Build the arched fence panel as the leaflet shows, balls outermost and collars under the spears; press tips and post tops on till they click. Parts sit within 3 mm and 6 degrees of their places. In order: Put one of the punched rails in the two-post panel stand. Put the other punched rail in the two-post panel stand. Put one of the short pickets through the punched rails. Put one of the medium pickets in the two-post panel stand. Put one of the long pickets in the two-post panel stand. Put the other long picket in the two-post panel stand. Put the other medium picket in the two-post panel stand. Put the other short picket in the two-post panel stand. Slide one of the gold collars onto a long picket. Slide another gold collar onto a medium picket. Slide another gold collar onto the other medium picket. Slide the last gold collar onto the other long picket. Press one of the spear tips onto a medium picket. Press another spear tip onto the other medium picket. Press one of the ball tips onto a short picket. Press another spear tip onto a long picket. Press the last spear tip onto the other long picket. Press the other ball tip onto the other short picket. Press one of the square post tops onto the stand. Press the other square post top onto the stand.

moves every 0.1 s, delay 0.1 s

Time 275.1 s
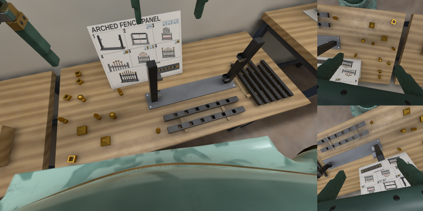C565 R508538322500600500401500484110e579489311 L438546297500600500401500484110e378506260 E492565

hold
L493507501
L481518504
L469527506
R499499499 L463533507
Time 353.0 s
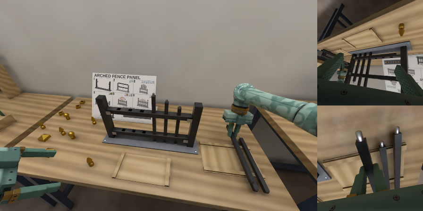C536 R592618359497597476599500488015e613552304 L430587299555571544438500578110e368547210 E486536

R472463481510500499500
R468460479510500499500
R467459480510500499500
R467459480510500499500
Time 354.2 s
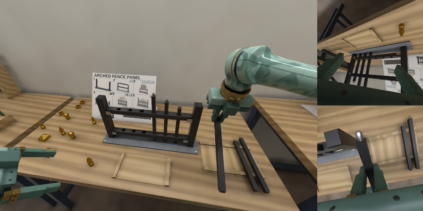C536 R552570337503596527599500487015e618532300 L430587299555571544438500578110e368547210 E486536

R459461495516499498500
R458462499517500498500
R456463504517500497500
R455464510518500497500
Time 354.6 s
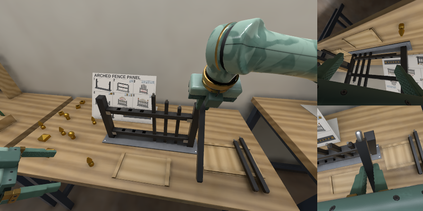C536 R535554335506587550599500487015e603518308 L430587299555571544438500578110e368547210 E486536

R455466515519499498500
R455469520519499498500
R456472524519500498500
R456475528519500498500
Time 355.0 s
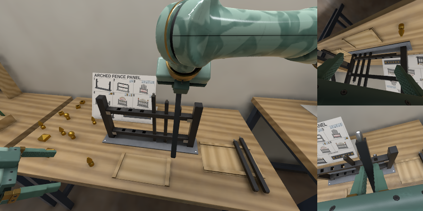C536 R516540341509570571599500488015e583506312 L430587299555571544438500578110e369547210 E486536

R457478532519499497500
R459481535519499497500
R459483536519499497500
R462485534518499498500
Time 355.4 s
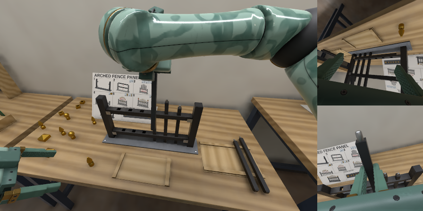C536 R497531354512547587599500487015e563506315 L430587299555571544438500578110e369547210 E486536

R468488531516499498500
R479492522511499498500e478519504
R491496510e491512503
Re499503501
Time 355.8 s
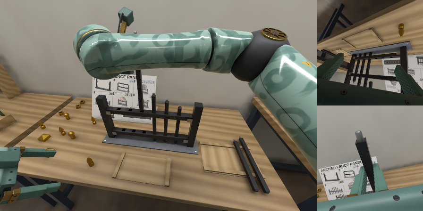C536 R483526366512527595599500487015e549514317 L430587299555571544438500578110e369547210 E486536

hold
R502499500501500500500
hold
hold
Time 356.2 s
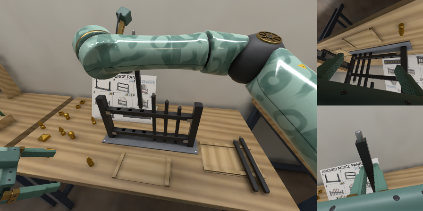C536 R483525367512526596599500488015e549514317 L430587299555571544438500578110e369547210 E486536

R501502501
R501506502
R501511502
R501516501
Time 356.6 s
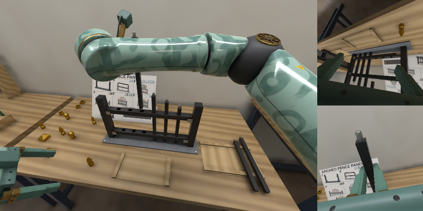C536 R483527368512525596599500488015e549515317 L430587299555571544438500578110e369547210 E486536

R501522500
R500530499
R500541499
R500550500
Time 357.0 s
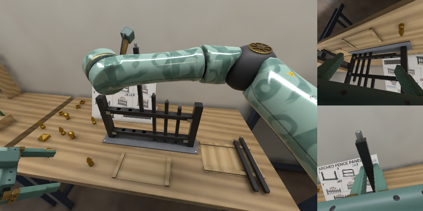C536 R483536368512526596599500488015e549520319 L430587299555571544438500578110e369547210 E486536

R501554500
R501552499
R501544499
R500535499e495516500
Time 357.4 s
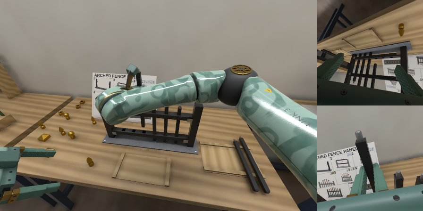C536 R483558368512525596599500488015e548532321 L430587299555571544438500578110e369547210 E486536

R501530499
R501529499
R501530500
R500526500
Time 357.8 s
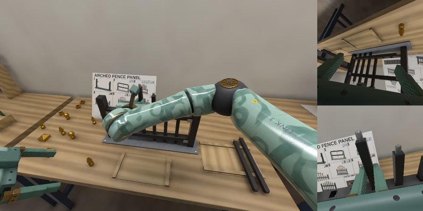C536 R483573368512526596599500488015e546539321 L430587299555571544438500578110e369547210 E486536

R500516500
hold
hold
hold
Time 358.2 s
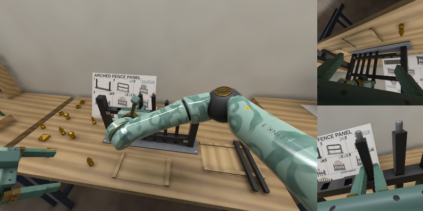C536 R483580369512525596599500488015e545543320 L430587299555571544438500578110e369547210 E486536

R501500500500500500513
hold
hold
hold
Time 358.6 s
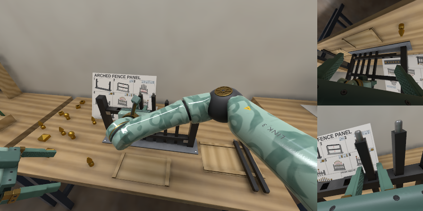C536 R483581369512526596599500488028e545543320 L430587299555571544438500578110e369547210 E486536

R500499499
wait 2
R500496484499500500500
R503494469497500500500e502500501
R519499465492500501500e518498504
R537506469486501502500e536496506
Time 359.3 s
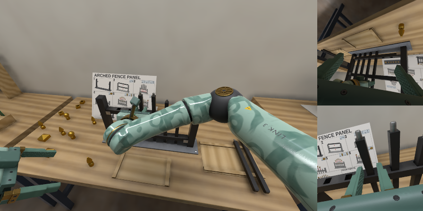C536 R484579362512527595599500488028e546543321 L430587299555571544438500578110e369547210 E486536

R549511474482501503500
R553514477481501502500
R554516481481501502500
R555517483480501503500
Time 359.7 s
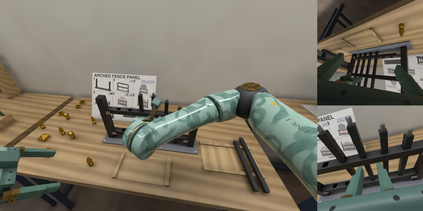C536 R502583351510549587599500488028e564542323 L430587299555571544438500578110e369547210 E486536

R556517485480501503500
R556518486480501502500
R556519489480500502500
R556519492481500503500
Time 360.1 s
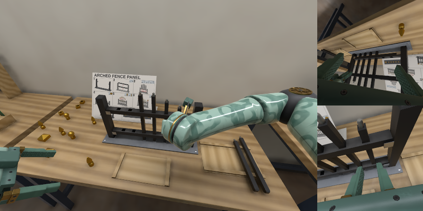C536 R525591345509571570599500488028e591543317 L430587299556571544438500578110e368547210 E486536

R556518495481501503500
R556518498481501502500
R555518502481500502500
R554517505482500503500
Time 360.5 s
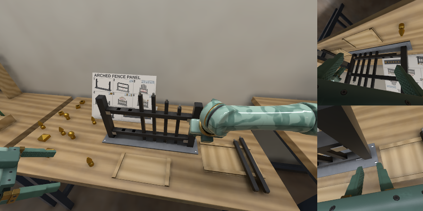C536 R548599343506588547599500487028e615545302 L430587299556571544438500578110e369547210 E486536

R553517507482500503500
R553517509482500502500
R552517512483500502500
R552516513484500502500
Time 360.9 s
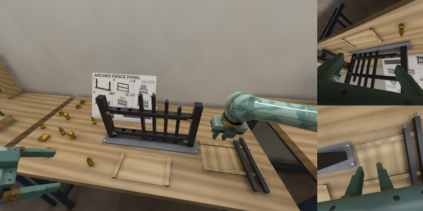C536 R570606346503598522599500487028e626545291 L430587299555571544438500578110e368547210 E486536

R551516514484500502500
R551516515484500502500
R550516517484500502500
R549515518484500502500e478507526
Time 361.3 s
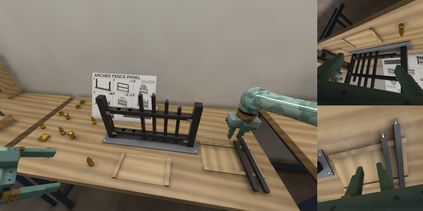C536 R592613353499600498599501487028e626546291 L430587299555571544438500578110e369547210 E486536

R544514516486500501500
R537511514489500500500
R522506507493499500500
hold
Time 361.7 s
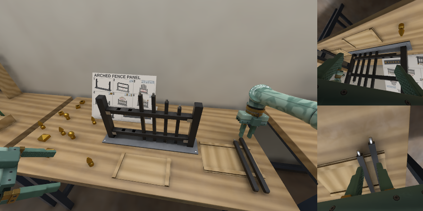C536 R611620360496597477599501487028e615550302 L430587299555571544438500578110e369547210 E486536

hold
hold
hold
hold
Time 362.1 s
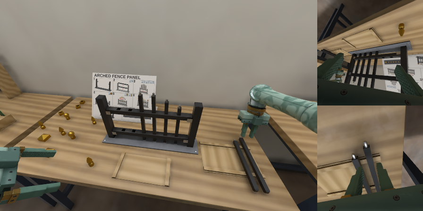C536 R613620361496597474599501488028e613551304 L430587299555571544438500578110e369547210 E486536

R500500500
hold
R499500500
hold
hold
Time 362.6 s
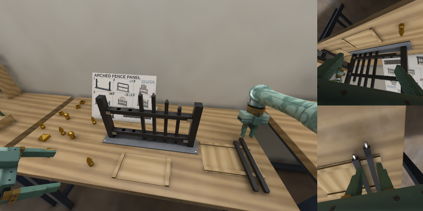C536 R612620361496597475599501488028e612551304 L430587299555571544438500578110e369547210 E486536

hold
R500508498
R500517495
R500522494
R500521494501500500500
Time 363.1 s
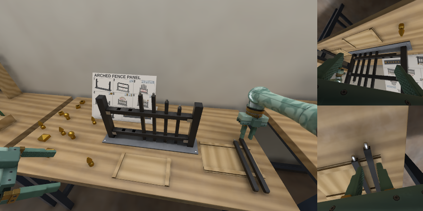C536 R612624360496597474599501488028e612553304 L430587299555571544438500578110e369547210 E486536

R499520494
R500517495
R500510497
hold
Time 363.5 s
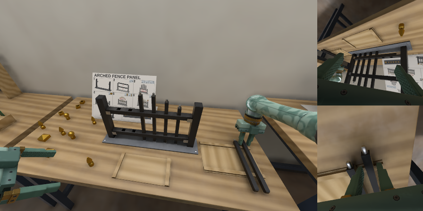C536 R612632358496597475599501488028e613556303 L430587299555571544438500578110e368547210 E486536

R500500499
hold
R500499500500500500472
R500499500
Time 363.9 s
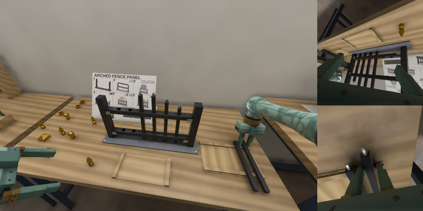C536 R612633357496597475599501488028e613557302 L430587299555571544438500578110e369547210 E486536

hold
hold
R500497499
R500485499
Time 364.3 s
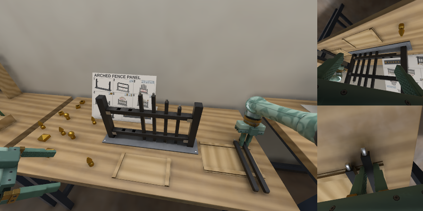C536 R612633358496597475599501488015e613557302 L430587299555571544438500578110e369547210 E486536

R500471500
R500464500
R500465499e507483497
R500478499e504488499
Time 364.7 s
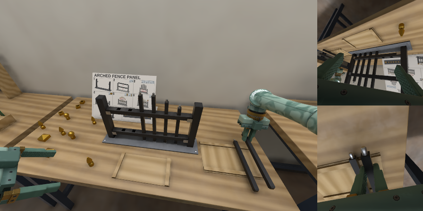C536 R612622358496597476599501488015e616553301 L430587299555571544438500578110e369547210 E486536

R500491499
hold
R500499500
R498497499
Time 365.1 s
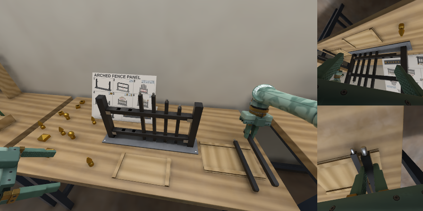C536 R612618357496597476599501488015e617549300 L430586299555571544438500578110e369547209 E486536

R488487496501500499500
R478476493503500499500
R469467490504500500500
R464463489505500500500
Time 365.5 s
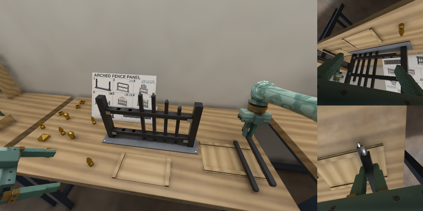C536 R606612355498598479599500488015e620547297 L430586299555571544438500578110e369547210 E486536

R461461489505500499500
R461461489506500499500
R460461489506500500500
R460462490507500500500
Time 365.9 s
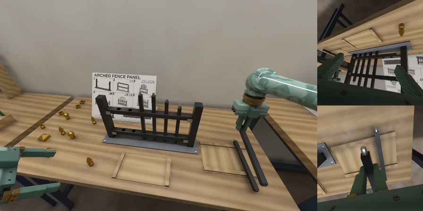C536 R590596351499599489599500487015e624542293 L430587299555571544438500578110e369547210 E486536

R459462491507500499500
R458462491508500499500
R457462492508500499500e491484510
R457463493509500499500e487480513
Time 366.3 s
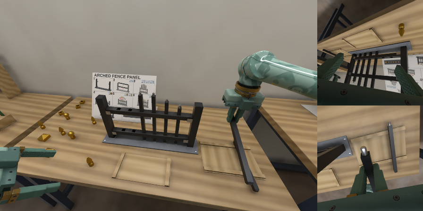C536 R573580347500600501599500487015e623537294 L430587299555571544438500578110e369547210 E486536

R456464495510499499500
R456465496511499499500
R456466497512500498500
R455466499513500498500
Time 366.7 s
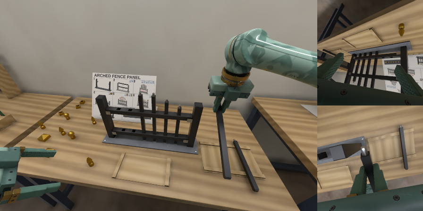C536 R555566345502598517599500487015e617529300 L430587299555571544438500578110e369547210 E486536

R454467501513500498500
R453469503514499498500
R453470506515499498500
R452471507516499498500
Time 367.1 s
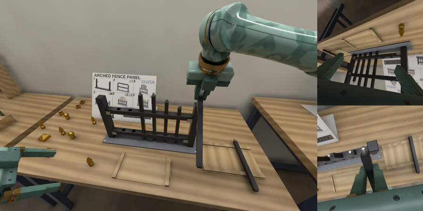C536 R535552346506593537599499487015e603519308 L430587299555571544438500578110e369547210 E486536

R451472510517500498500
R451473512518500498500
R452475515518499498500
R452478517519499498500
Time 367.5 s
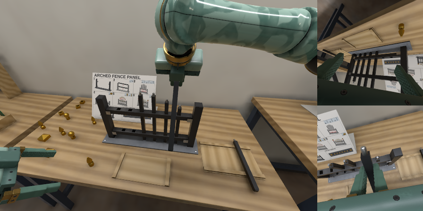C536 R515541350508580559599499487015e584509313 L430587299555571544438500578110e369547210 E486536

R453480518519500498500
R453481519519500497500
R454483519519499497500
R455485520520499497500
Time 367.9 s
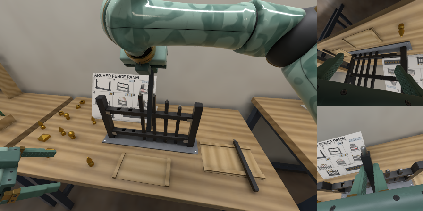C536 R494533358511560579599499487015e563505314 L430587299555571544438500578110e369547210 E486536

R456486521520499498500
R457487520519499497500
R462489518517499497500
R469490515515499498500
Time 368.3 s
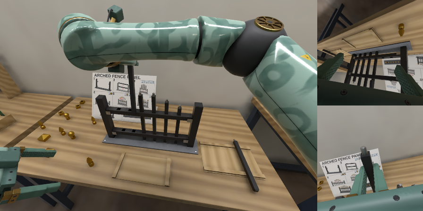C536 R475527366512536593599500487015e543509313 L430587299555571544438500578110e369547210 E486536

R482494509509499499500
hold
hold
hold
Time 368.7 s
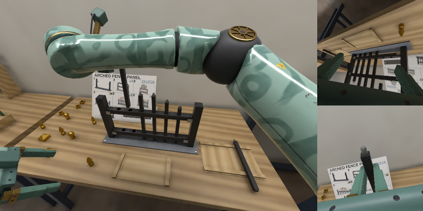C536 R469525369512526596599500488015e534512311 L430587299555571544438500578110e369547210 E486536

hold
hold
R501502501
R502506503501501499500
R502512502
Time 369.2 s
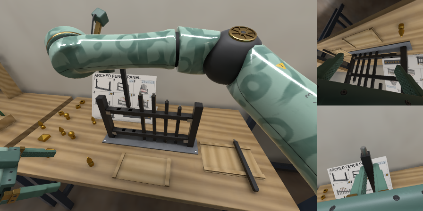C536 R469526369512526596599500488015e535512312 L430587299555571544438500578110e369547210 E486536

R501517500500500500500
R500524500
R500532500
R500542499
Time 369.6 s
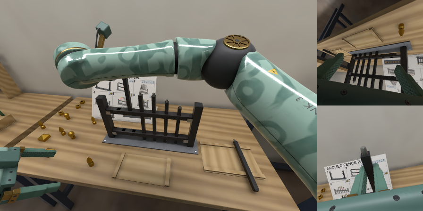C536 R469534370512526596599499487015e534516313 L430587299555571544438500578110e369547210 E486536

R501550499
R501553500
R501550500e494526503
R501542500e494520501
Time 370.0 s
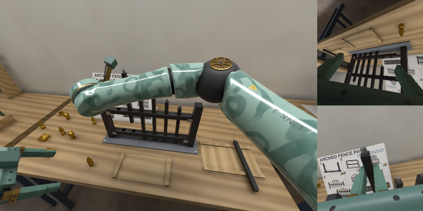C536 R469554370512525596599500487015e533526315 L430587299555571544438500578110e369547210 E486536

R501534500
R501529500
R500528500
R500528500
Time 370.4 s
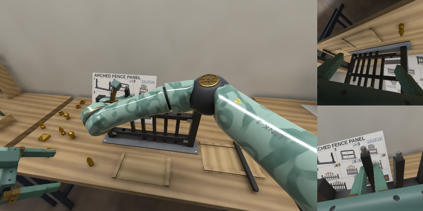C536 R469570370513526596599500487015e531534316 L430587299555571544438500578110e369547210 E486536

R501526500
R501516500
R501505500
hold
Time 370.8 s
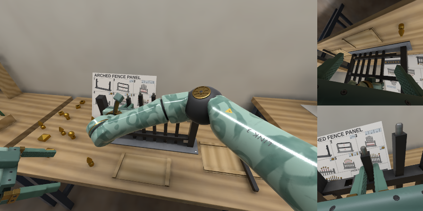C536 R469580370512526596599499487015e530541315 L430587299555571544438500578110e369547210 E486536

hold
R500499500500500500513
hold
hold
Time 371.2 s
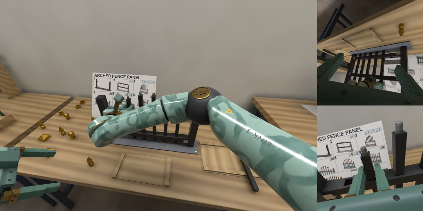C536 R469580370512526596599500487028e530541315 L430587299555571544438500578110e369547210 E486536

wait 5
R501500499
hold
hold
hold
R500496485
R503493471498500500500e504494502
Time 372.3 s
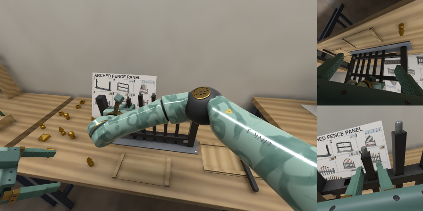C536 R469580370512526596599500487028e530541315 L430587299555571544438500578110e369547210 E486536

R519496469493500501500e519489508
R538503475488501502500e536488513
R550507481485501502500
R554509484484501502500
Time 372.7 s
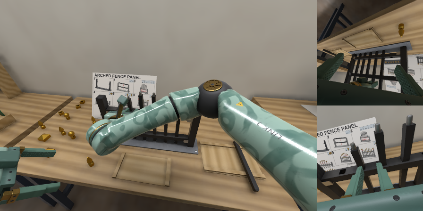C536 R477579359512535593599500488028e538537319 L430587299556571544438500578110e369547210 E486536

R554510486483501502500
R554511487483501502500
R555511487483501502500
R555512487483501502500
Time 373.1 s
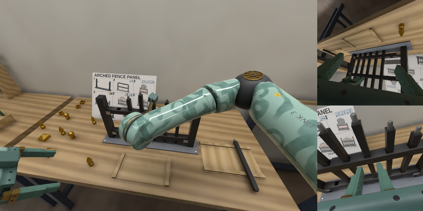C536 R499584353510556582599500488028e562534322 L430587299556571544438500578110e369547210 E486536

R555512488483501502500
R555513489482501502500
R555513489482500502500
R555514490482500502500
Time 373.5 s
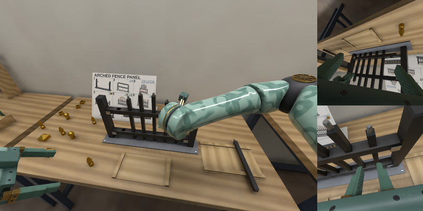C536 R522589348509574566599500487028e588535318 L430587299556571544438500578110e369547210 E486536

R555514491482501503500
R554514493482501503500
R554515495482500502500
R553515498483500502500
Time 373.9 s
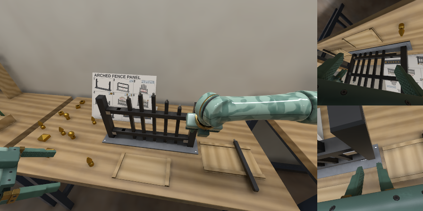C536 R545595345506589545599500487028e612539305 L430587299556571544438500578110e369547210 E486536

R553516500483500502500
R552516503482500502500
R551517506482500502500
R550518509483500502500
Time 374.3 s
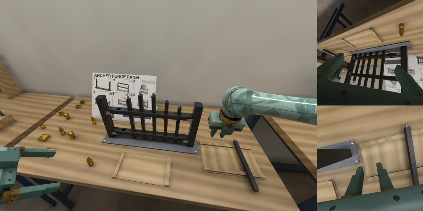C536 R567602345503598521599500488028e625541293 L430587299555571544438500578110e368547210 E486536

R548519513484500502500
R546520516484500502500
R543521520484500502500e485505518
R540522523485500502500e476507528
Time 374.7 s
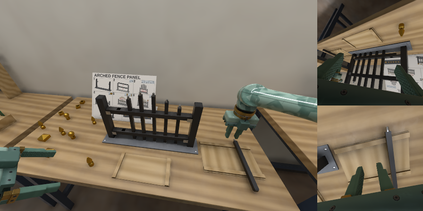C536 R587610351499600496599500488028e625543292 L430586299555571544438500578110e368547210 E486536

R535520523488500501500
R528518520490500500500
R516510512494500500500
R505503505
